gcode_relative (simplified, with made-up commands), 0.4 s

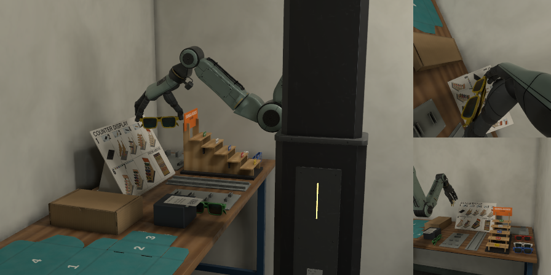R 86 598 322, 36 12 -93, -32 95 0, 115, tips 20 -20 143, 27 136 144, 5 127 148, -16 126 145. Base. Camera -1662 -138 656, 93 30 -21, 30 -95 -1

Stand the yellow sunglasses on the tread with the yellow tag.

G91 G1 X0.4 Y0.0 Z0.2 A0.3 B0.0 C0.0 S115.2
M100 (base) 82.6 0.0 0.0
